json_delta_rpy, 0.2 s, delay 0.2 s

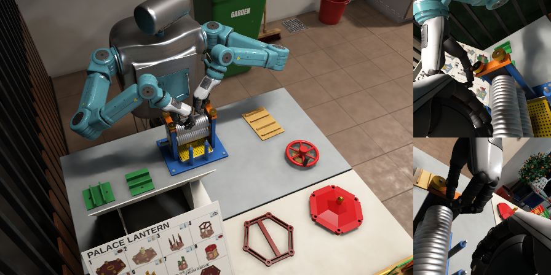R 461 -48 231, -1 0 -100, 50 87 0, 0, tips 18 45 118, 21 56 122, 4 63 123. L 408 56 231, 0 0 -100, -49 87 0, 2, tips 16 -44 119, 20 -58 122, 4 -62 123. Base. Camera 1345 -328 1246, -59 25 -76, 40 92 0

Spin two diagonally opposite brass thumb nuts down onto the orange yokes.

{"right": {"position": {"x": 1.8, "y": -10.9, "z": 0.0}, "grip": 0.30}, "left": {"position": {"x": -10.2, "y": 3.2, "z": -0.2}, "grip": 0.31, "thumb": {"thumb_x": -0.3, "thumb_y": 1.6, "thumb_z": -0.4}}}
